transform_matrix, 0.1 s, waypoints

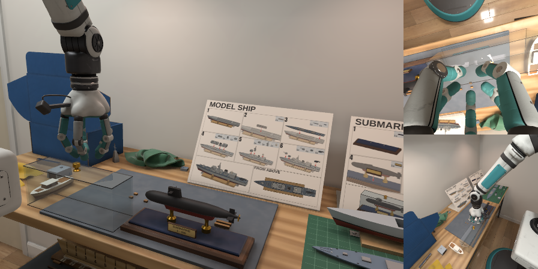R 447 88 182, 0 -1 -100, 89 45 0, 37, tips 0 -26 146, 25 -8 147, 16 22 146, -16 22 147, -26 -8 147. Camera -43 -455 421, 87 43 -26, 45 -89 5
matrix: -0.451 0.893 0.003 0.447 0.893 0.451 -0.009 0.088 -0.010 -0.001 -1.000 0.182; gripper: 0.037; thumb: 0.000 -0.026 0.146; index: 0.025 -0.008 0.147; middle: 0.016 0.022 0.146; ring: -0.016 0.022 0.147; little: -0.026 -0.008 0.147

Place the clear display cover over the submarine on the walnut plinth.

matrix: -0.547 0.837 0.001 0.448 0.837 0.547 0.000 0.126 0.000 0.001 -1.000 0.176; ring: -0.016 0.022 0.146
